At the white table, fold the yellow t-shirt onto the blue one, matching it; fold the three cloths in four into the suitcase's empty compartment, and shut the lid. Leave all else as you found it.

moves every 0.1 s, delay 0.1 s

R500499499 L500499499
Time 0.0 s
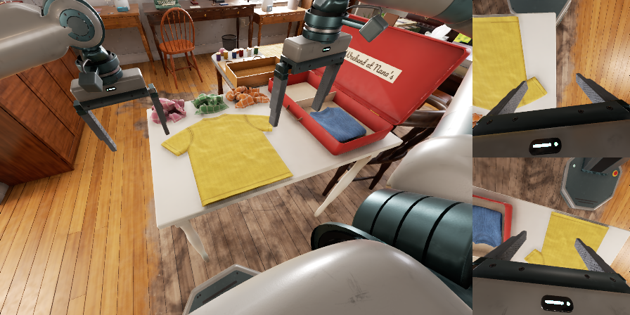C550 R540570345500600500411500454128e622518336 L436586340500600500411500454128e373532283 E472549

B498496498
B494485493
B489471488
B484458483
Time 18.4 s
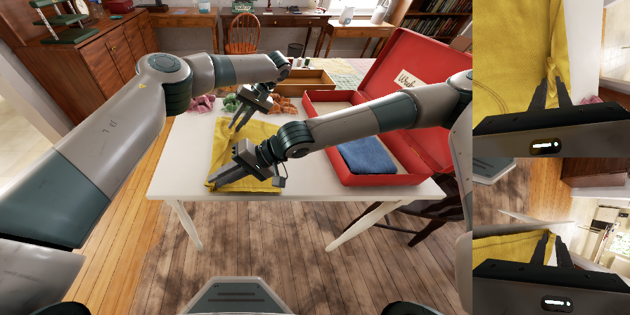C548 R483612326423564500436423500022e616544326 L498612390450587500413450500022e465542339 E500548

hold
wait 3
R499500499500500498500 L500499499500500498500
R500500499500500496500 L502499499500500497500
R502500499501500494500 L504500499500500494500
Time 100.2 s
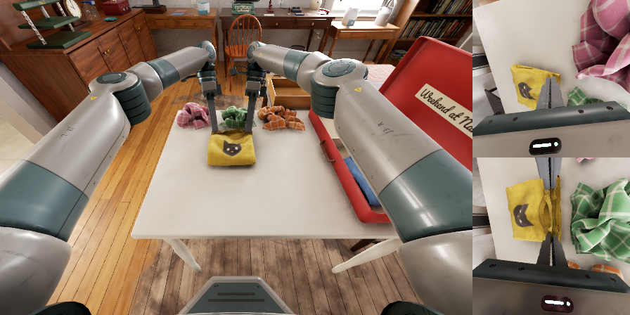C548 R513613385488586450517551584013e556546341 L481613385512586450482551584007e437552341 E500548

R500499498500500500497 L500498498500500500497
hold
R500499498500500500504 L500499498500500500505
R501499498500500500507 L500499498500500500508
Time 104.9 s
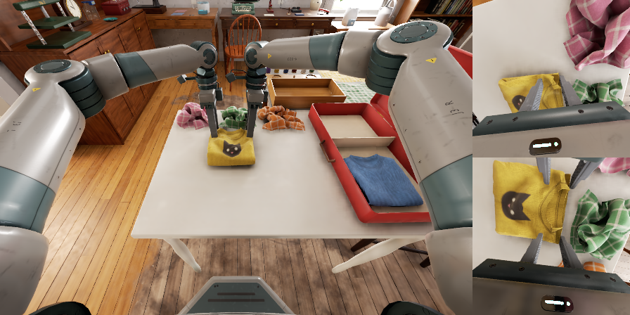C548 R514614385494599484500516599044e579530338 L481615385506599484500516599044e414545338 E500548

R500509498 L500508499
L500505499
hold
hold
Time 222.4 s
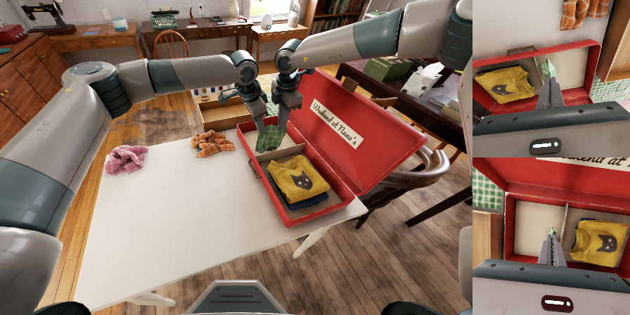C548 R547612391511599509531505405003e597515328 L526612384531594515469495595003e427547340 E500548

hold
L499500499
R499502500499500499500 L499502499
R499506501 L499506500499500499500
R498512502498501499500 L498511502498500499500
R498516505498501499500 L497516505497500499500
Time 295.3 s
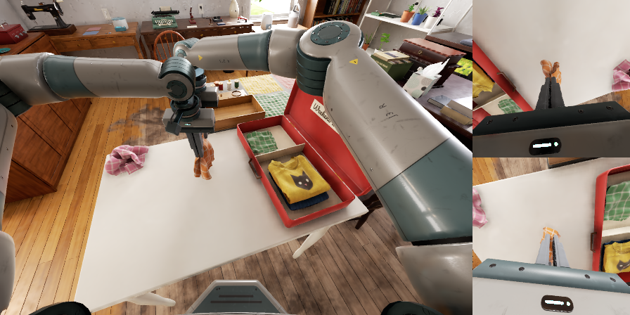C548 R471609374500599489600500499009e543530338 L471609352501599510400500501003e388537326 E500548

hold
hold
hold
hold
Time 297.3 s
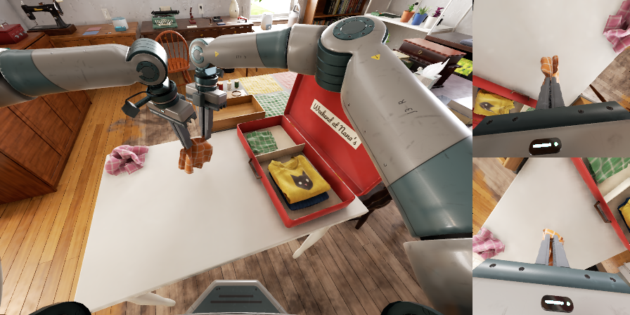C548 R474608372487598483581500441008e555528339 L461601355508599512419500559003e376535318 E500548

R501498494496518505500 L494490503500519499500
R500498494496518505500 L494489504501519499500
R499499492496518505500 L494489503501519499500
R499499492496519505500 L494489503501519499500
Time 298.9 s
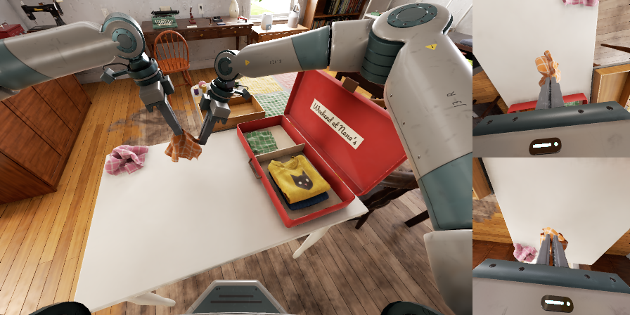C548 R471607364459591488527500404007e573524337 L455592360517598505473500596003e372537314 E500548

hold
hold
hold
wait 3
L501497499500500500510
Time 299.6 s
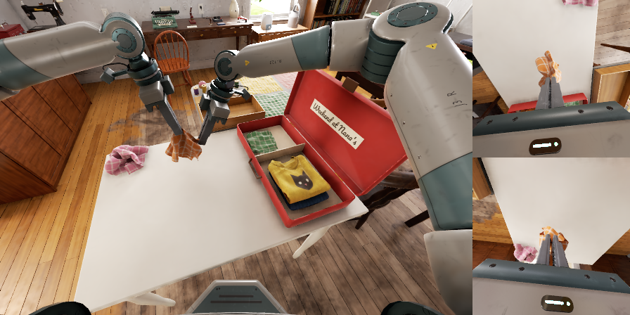C548 R471607364459591488527500404007e573524337 L455592360517598505473500596003e372537314 E500548

L501496499500500500512
R501499499 L500496498
L500497498500500500511
R501496499 L499496498
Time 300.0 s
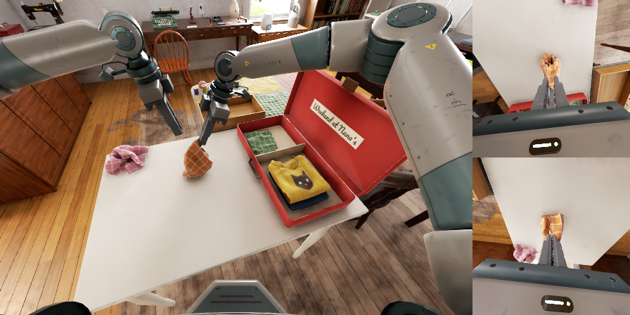C548 R471607364460591488527500404002e573524337 L455591360517598505473500596025e372536314 E500548

R501495499501498500500 L499495498
R501493500503493498500 L497494499500502500500e500495499
R501491501505488496500 L495493501500504501500
R501489503507485495500 L491493503500505501500
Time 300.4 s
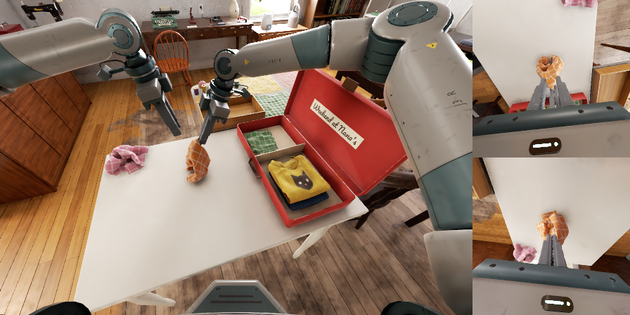C548 R471606364460591488529500404002e573524337 L455590360517598505473500596026e371536314 E500548

R501487505507483494500 L489492505499506501503
R500484507508483494500 L486492508499506501500
R500482509508482494500 L485492510499506501500
R501481510508482494500 L482492511500506502500
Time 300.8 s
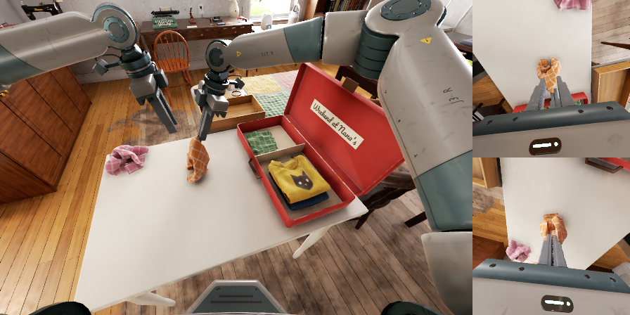C548 R471603366468594489545505411002e568522337 L451588362516599503479501598029e371535313 E500548

R501480511508482493500 L481493511500506501500
R501480512508482493500 L480494510500506501500
R500480511508482493500 L480495510500506501500
R501481511507482494500 L481496509500506502500
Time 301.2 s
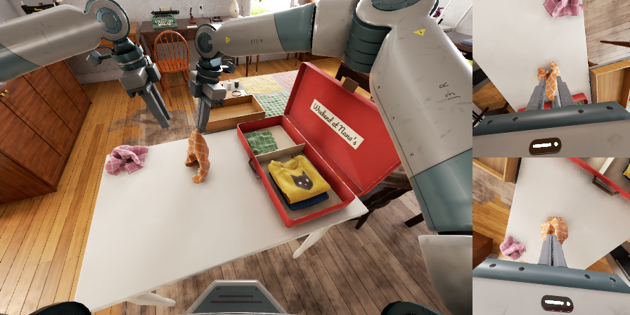C548 R471597370477597492562508422002e561518336 L445586365515599501486501599029e370535312 E500548

R501482510506481495500 L482497508500505502500
R501483510505481496500 L482499506500504502500
R501484510504481496500 L482500506500503502500
R501484510504481496500 L481501505
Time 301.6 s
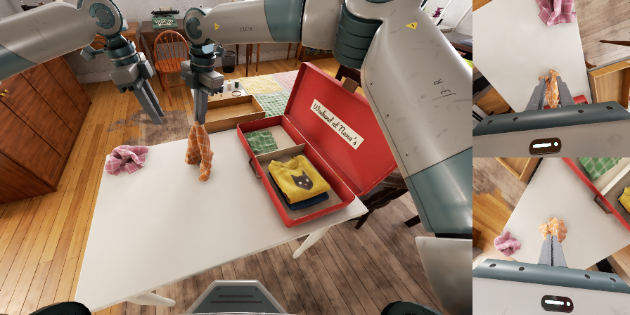C548 R471591374485599494579509439002e554516335 L438586369514599500492501600029e368535311 E500548

R501483510503480496500 L480501505500502502500
R501483510503480496500 L479502504501502502500
R501483510503480496500 L479502504501503502500
R501484510504480496500 L479503503e494501494
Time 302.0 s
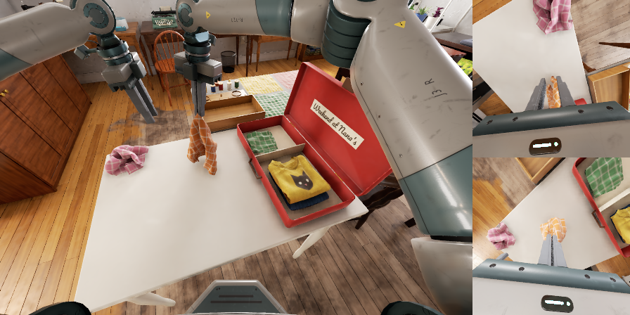C548 R471587377489599495589507456002e550516335 L433586370512599500494501600029e367536310 E500548

R501484510504480496500 L478503503500502501500
R501484511504480496500 L478504503500502502500
R501483511503481496500 L477505502500502502500
R501484510503482496500 L479506502501502502500
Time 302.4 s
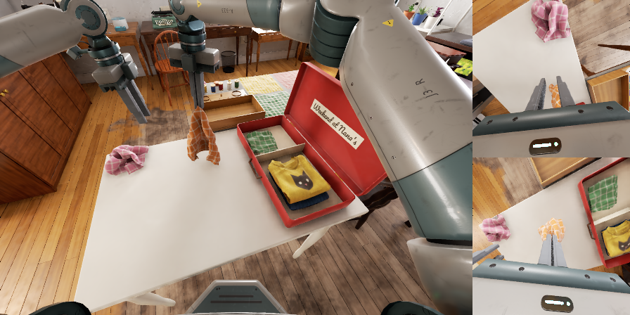C548 R471581381495600497598504479002e543515333 L425588372511599500497500600029e364536307 E500548

R501486509503484497500 L480506501501502501500
R502489507503487497500 L484505501501502501500
R502492505502490498500 L488503500
L494501500500501501500
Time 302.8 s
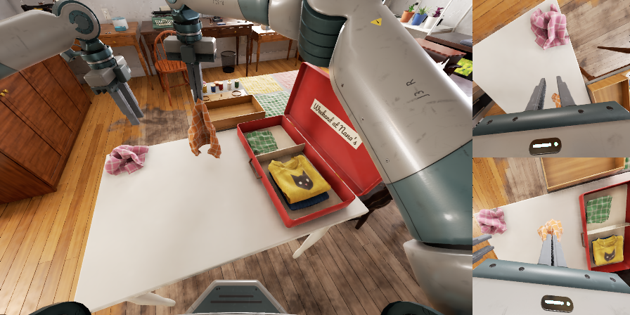C548 R471577384499600500600501496002e539514332 L418590373509600500499500600029e362538305 E500548

R502497501
hold
hold
hold
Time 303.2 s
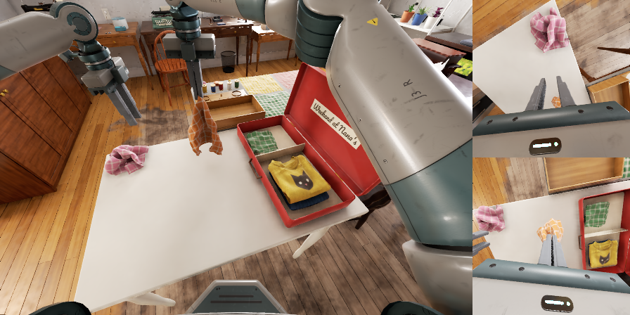C548 R471577385500600500600500500002e538514332 L417590373509600500500500600029e362538305 E500548

hold
hold
hold
hold
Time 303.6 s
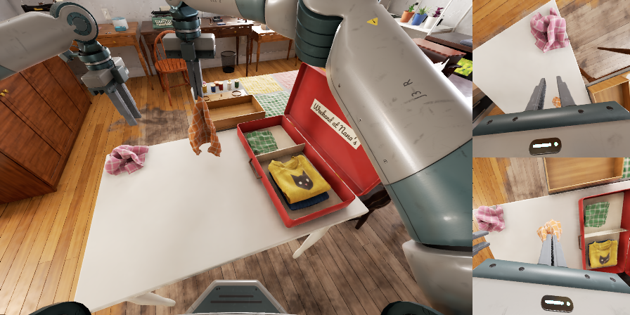C548 R471577385500600500600500500002e538514332 L417590373509600500500500600029e362538305 E500548

hold
R501499498500499500500
hold
hold
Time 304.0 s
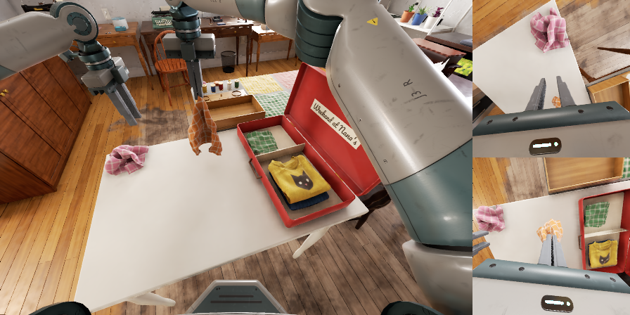C548 R471577385500600500600500500002e538514332 L417590373509600500500500600029e362538305 E500548

hold
hold
hold
hold
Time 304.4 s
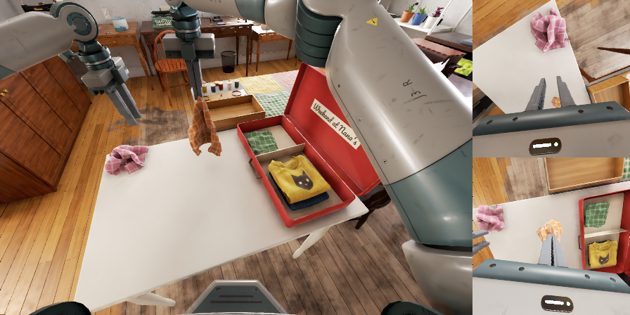C548 R471577385500600500600500501002e538514332 L417590373509600500500500600029e362538305 E500548

hold
R501504497 L502501499
R501510495 L503503500500500501500
R502518490501500500500 L505506501500500502500
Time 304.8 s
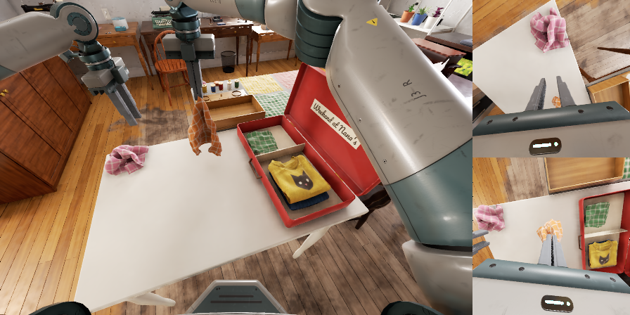C548 R471577385500600500600500501002e538514332 L417591373509600500500500600029e362538305 E500548

R502523486502500500500 L507508503
R502528478503500500500 L508510504
R501531471503500501500 L509512504
R501532466504500501500 L509513504
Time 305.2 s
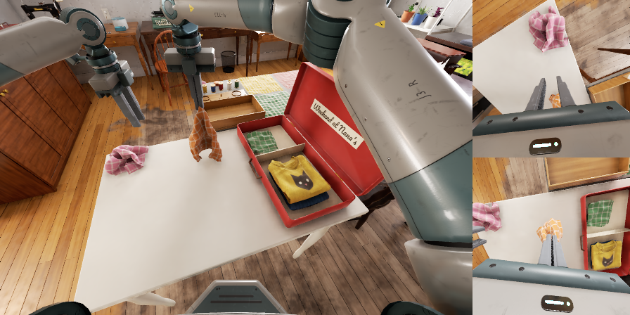C548 R471585380500600502600499500002e542515333 L419593374507600500500500600029e364539306 E500548

R501533465504500500500 L509513504
R502534464504500500500 L509513505
R501534465504500500500 L509513505
R501534465 L509513505
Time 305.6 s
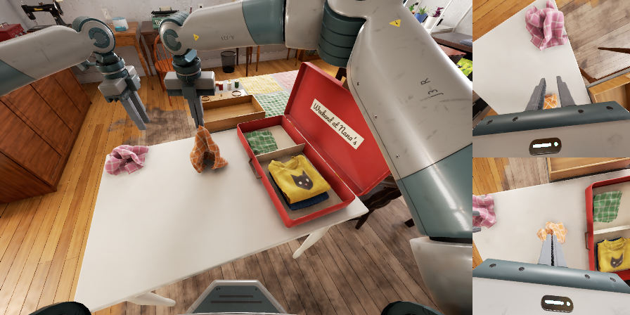C548 R471596370500600507600500500002e549515334 L421598376507600500500500600029e365541308 E500548

R501534465503500500500 L509513505e507502507
R502534465503500500500e501503501 L509512505e507503507
R501534464504500501500 L509511505
R501534464504500501500 L509511504
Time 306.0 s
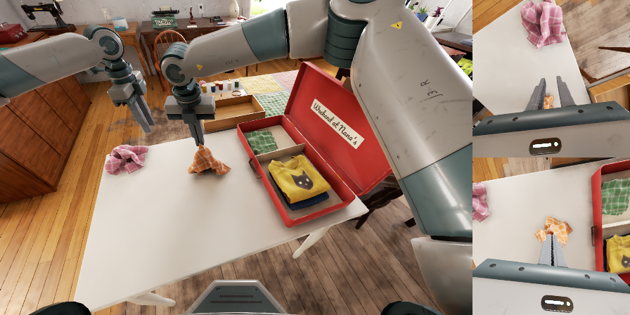C548 R471607359500599511600500500002e551516335 L424602378507600500500500600029e367542310 E500548

R501534465504500500500 L508512504
R501534465503500500500 L508512504
R501534466503500500500 L508512505
R502534466504500500500 L508511505
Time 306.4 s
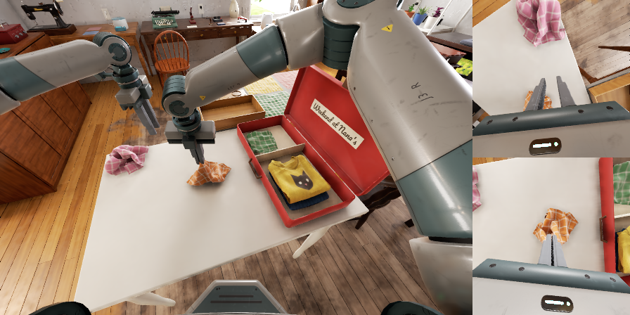C548 R471619348500599516600500500002e548517335 L427607380507600500500500600029e369544313 E500548

R501535466504500500500 L508511505
R501535465504500500500 L508511504
R501534466504500500500 L508511504
R501532468504499500500 L507510504
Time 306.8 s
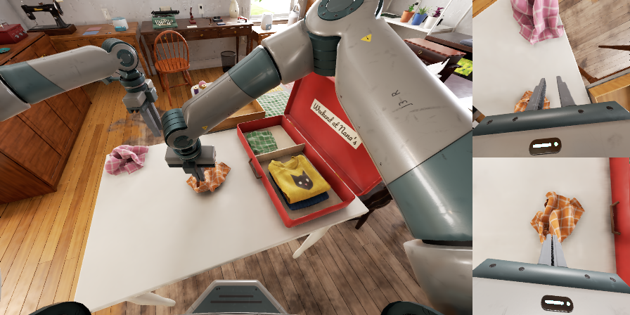C548 R471629339500598520600500500002e544519335 L428610381507600500500500600029e371545314 E500548

R501528472 L507509503
R501523476503500501500e482511499 L506506503
R501516482e487509499 L505504502
R501510488 L503502501
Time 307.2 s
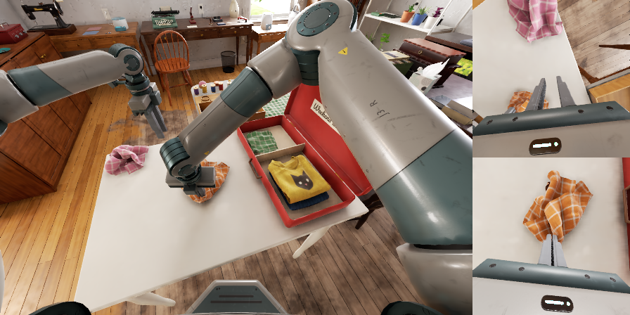C548 R471638330500597523600500500002e538524335 L430614383507600500500500600029e372547316 E500548

hold
hold
hold
R501499499
hold
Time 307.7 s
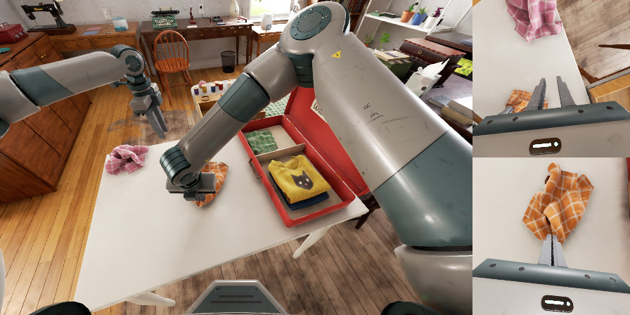C548 R471640328500597524600500500002e536524335 L431614383507600500500500600029e373547316 E500548

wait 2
R501499499500500500505
hold
R501498499500500500513 L501499498
hold
R502494500499498499508 L502500496
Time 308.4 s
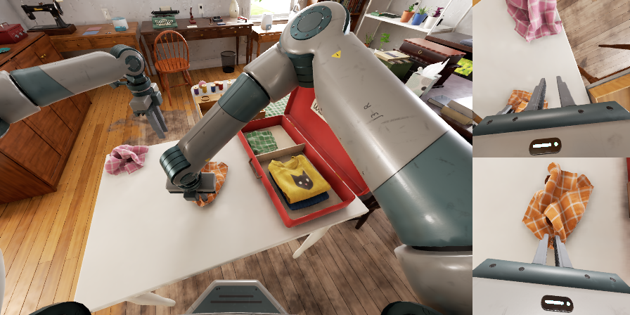C548 R471640328500597524600500500016e536524335 L431614383507600500500500600029e373548316 E500548

R503487501497495499500 L503500492
R506477505495490498503 L505501486
R511465508492486498500 L508502479
R515462511491483497500 L510502475
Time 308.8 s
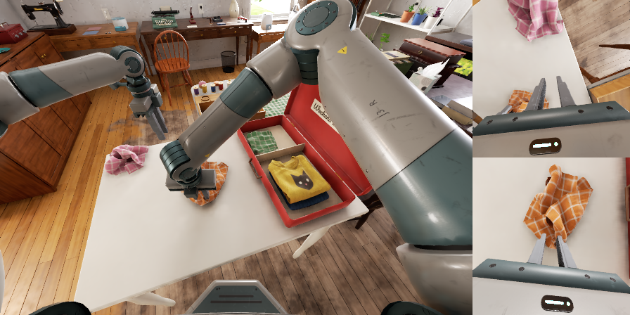C548 R472637329500598522600499504027e538522335 L431614381507600500500500600029e372548315 E500548

R517466513492480497500e527490501 L510502476e494500494
R517475513495478498500e532492502 L509502479
R516482514496477498500e529496502 L507502482
R516485514497477499500e528499502 L507502484
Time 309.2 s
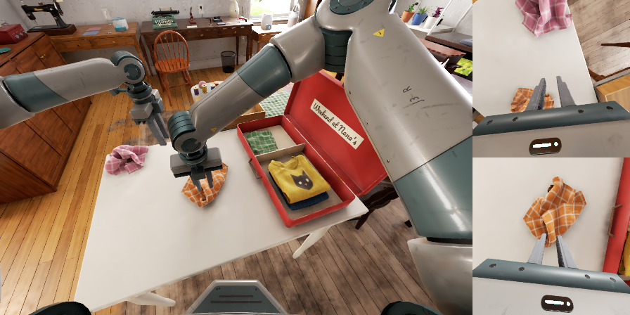C548 R477626333499599513596497528027e551517335 L434616374507600500500500600029e369548313 E500548

R517486515497477498500 L507501486
R517487515497476499500 L508501486
R517489515497476498500 L508501487
R517490516497476498500 L507501488
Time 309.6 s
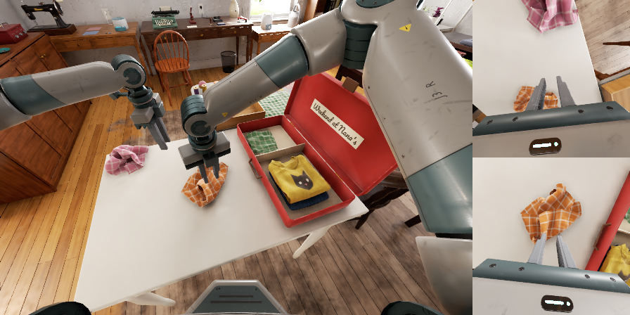C548 R481622338498600510587497548027e558517336 L436616370507600500500500600029e368548312 E500548

R518491516497477498500 L507501489
R517492517497477499500 L507501490
R518493517497476499500 L507501491
R518494518498476499500 L507501492
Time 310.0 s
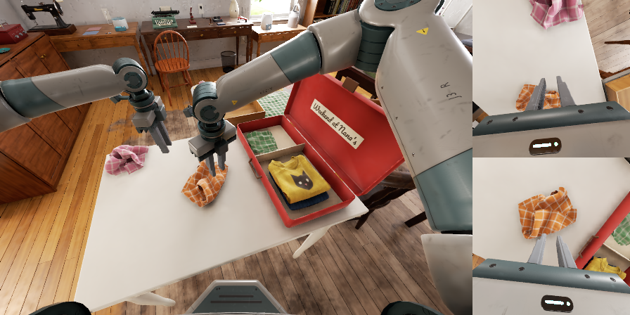C548 R487619344498600505570498571027e567519336 L438617366507600500500500600029e368549312 E500548

R519495519498476498500 L506500493
R518496518498477498500 L506500495
R517497517498479498500 L505500497
R514498515498482499500 L505500498
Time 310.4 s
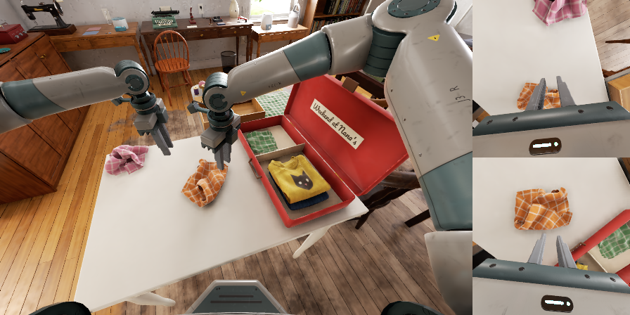C548 R491618349499600503552498586027e571521337 L439618364507600500500500600029e368549312 E500548

R512498512498486499500
R509499508499490499500 L503499499
hold
R503499501500497500500
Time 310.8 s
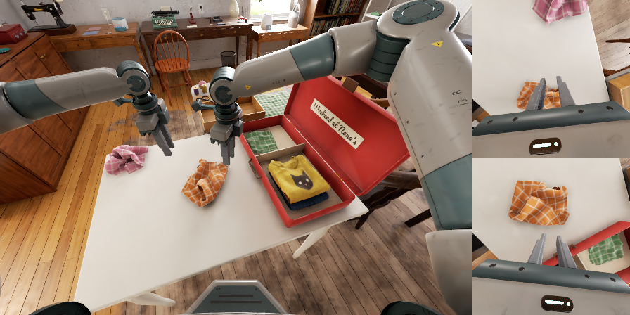C548 R495618354500600500535500594027e575524337 L440618364507600500500500600029e368549312 E500548

hold
hold
hold
R500501500500498500500e496501501 L501499499
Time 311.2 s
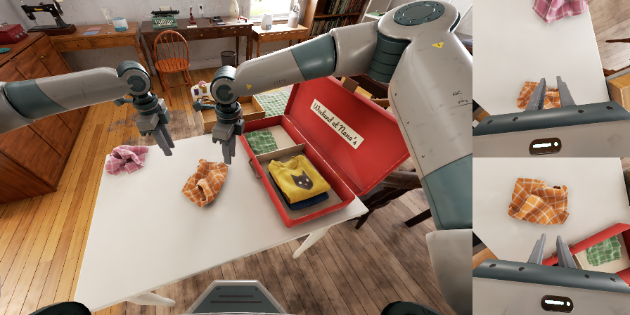C548 R496618354500600500534500594027e575524337 L441618364507600500500500600029e368549312 E500548

R499502501500495500500 L501500499500500500503
R498504503500490500500 L501501500
R497506504500486500500 L502502500500500499500
R496508506500483500500 L502502501
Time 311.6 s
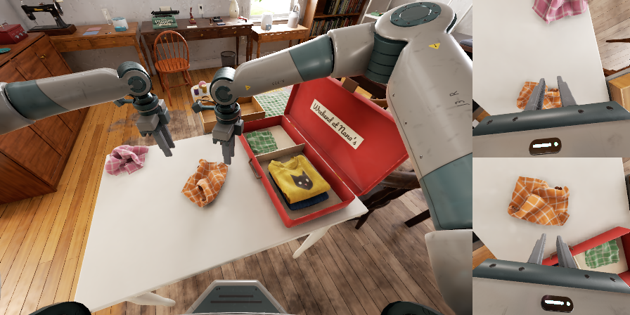C548 R495619355500600500528500596027e574524337 L441619364507600500500500600032e368550312 E500548

R495509507500480500500 L502503501500500499504
R495509507500478500500 L502503501500500499500
R495510508500477500500 L502504501
R495510508500477500500 L503504501501500498500
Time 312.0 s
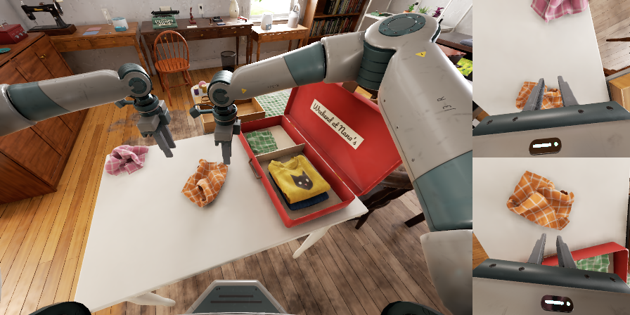C548 R493622357500600500506500600027e572528338 L441620365509600500500500600036e368550312 E500548

R495510508501477500500 L503504501501500498504
R494510508501477501500 L502503501
R494511507500477501497 L502503501500500499503
R494510508500477500500 L502503501500500499500
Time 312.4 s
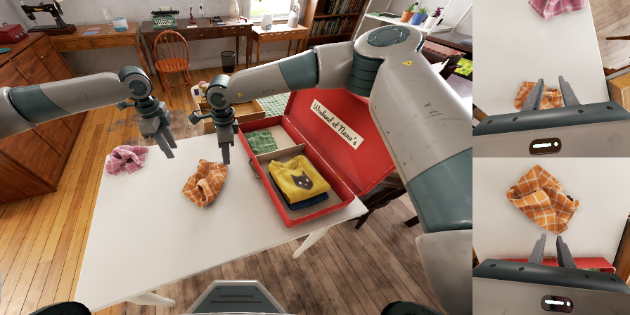C548 R491626360500600500478500598024e570533339 L441621366510599500500500600043e368552312 E500548

R495511508500477500500 L503504501
R494510508500477500500 L502504501500500498500
R494510508500477500500e490512502 L502504502500500498505
R494510508500477500500e489512502 L502503502
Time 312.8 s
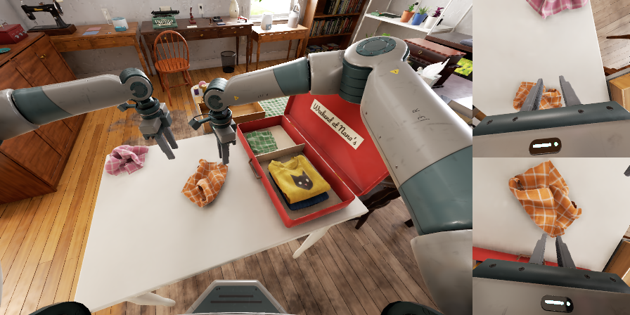C548 R489629363500600500454501589024e567537340 L442623366512599500500500600048e368553312 E500548

R495510507501477500500e490512502 L502503501500500499500
R495509507501479501500e491512502 L503503501500500499500
R496508506500481501500e494510501 L502503501
R497507505500485501500e494509501 L502502500
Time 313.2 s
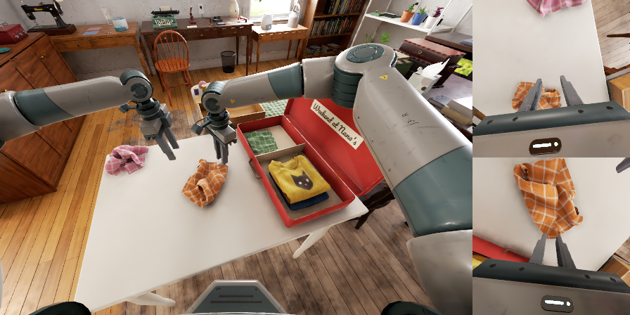C548 R488632365500600500436500577024e565539341 L442624367513599500500500600048e368554312 E500548

R498505504500488500500e493508501 L502501500500500499503
hold
hold
hold
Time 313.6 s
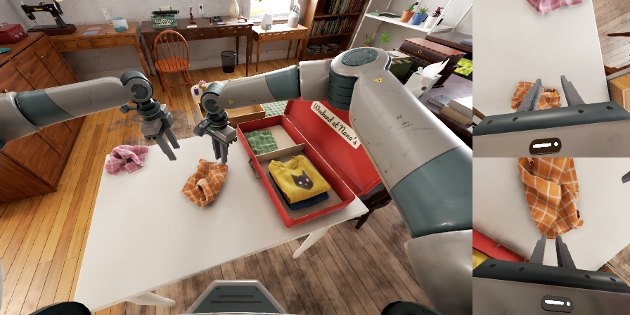C548 R487634367500600500427501568024e564541341 L443625367514599500500500600051e368554312 E500548

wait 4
R501502499
R501504499500499500500
R502509500
R502512501
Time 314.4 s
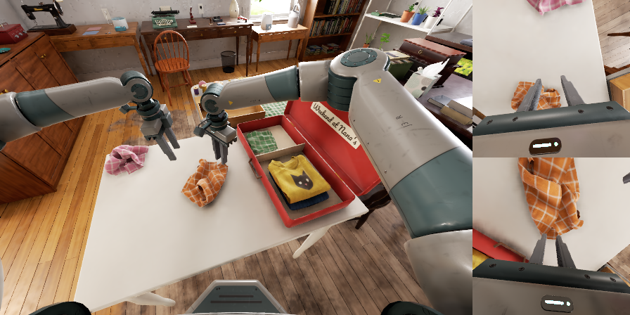C548 R487635367500600500427500568024e564541341 L443625367514599500500500600051e368554312 E500548

R503516501500498500500
R503518501
R503519501501498500500
R503518501
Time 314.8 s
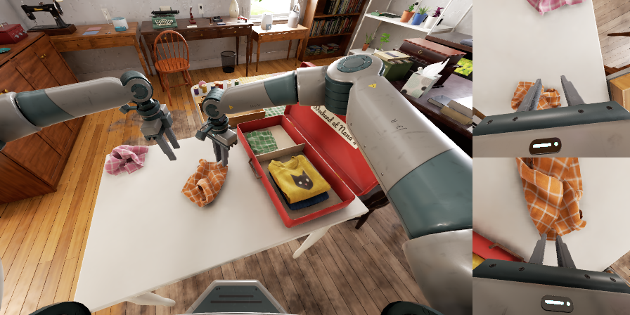C548 R487640367501600499426501567024e563546341 L443625367514599500500500600051e368554312 E500548

R502514501501499501497
R502510501500499501500
R502506500
hold
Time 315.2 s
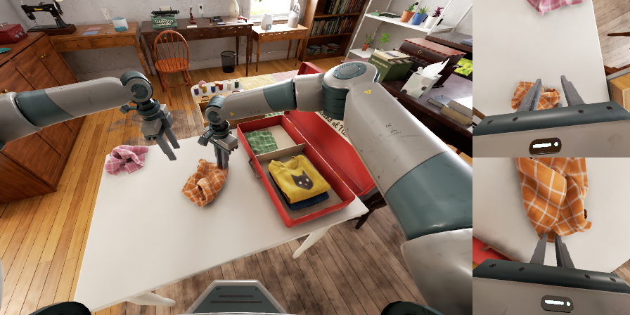C548 R488645368500600500425500566021e563548341 L443625367514599500500500600051e368554312 E500548

hold
hold
hold
R501501499500500500503
hold
